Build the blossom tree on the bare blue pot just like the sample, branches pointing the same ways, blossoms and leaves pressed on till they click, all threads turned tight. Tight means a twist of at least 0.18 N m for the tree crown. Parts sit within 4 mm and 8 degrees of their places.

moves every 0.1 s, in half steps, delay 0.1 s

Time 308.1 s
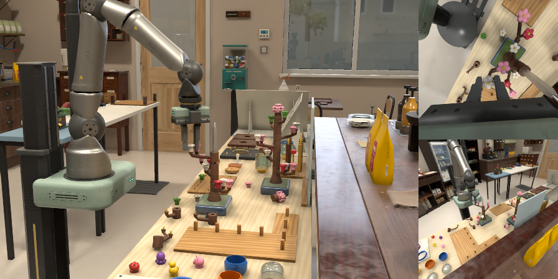C511 R487580610500600500591500541025e414471632

R500506500
R502512499500500500510
R502510499500500500509
R500504500
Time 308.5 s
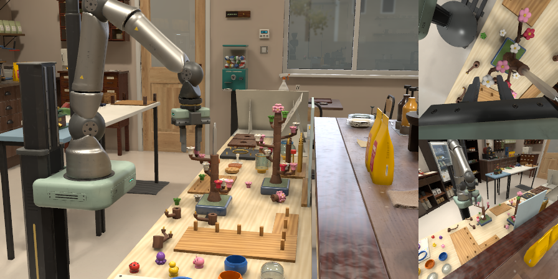C511 R487581610500600499591500541035e415471632

hold
R500498500
R500484500
R500468500
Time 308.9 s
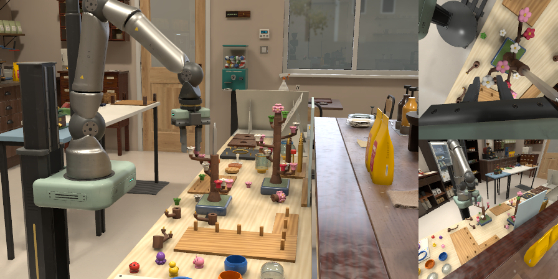C511 R487581610500600499591500541034e415471632

R499464492503500501500
R500470479506502504510
R496490455511506509500
R491512433515510514500e574512521
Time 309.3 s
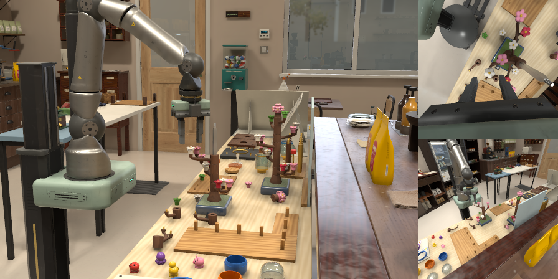C511 R487574608499600502591500540044e412471631

R487530420518510517500
R483540415520508517500
R478546412520506517500
R475548414518502517500
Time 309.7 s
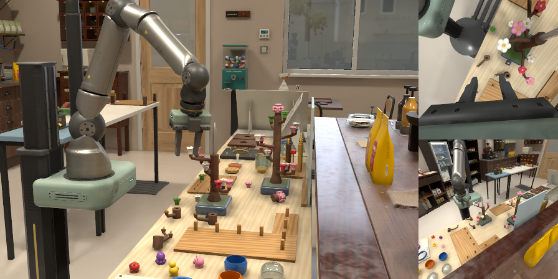C511 R483581589486597518594507534044e433476633

R471548417518498515500
R469548417518496515500
R468546418518494517500
R467544416518492517500
